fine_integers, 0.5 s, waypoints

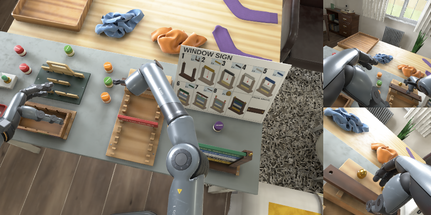R 778 -180 932, 0 -1 -100, 94 -33 0, 43, tips 17 17 124, 26 76 125, 6 76 125, -13 40 67. L 576 80 1222, 24 -70 -67, -94 -35 3, 96, tips 17 13 122, 29 -106 123, 6 -107 125, -18 -107 121. Base. Camera 293 -209 1858, 36 -3 -93, -8 -100 0
77752,-17989,93199,25534,18166,-40,4309,1677,1687,12359,2623,7646,12468,560,7645,12471,-1312,4043,6677,57613,8050,122174,20588,-14128,8897,9600,1685,1264,12196,2906,-10596,12349,560,-10688,12460,-1799,-10704,12098,0,0,0

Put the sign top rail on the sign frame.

77761,-17734,89467,25528,18173,-50,4294,1688,1692,12361,2601,7651,12465,560,7649,12467,-1345,4083,6527,57581,8008,122141,20592,-14133,8897,9600,1683,1262,12196,2905,-10594,12350,560,-10686,12460,-1800,-10704,12098,-24,1,1
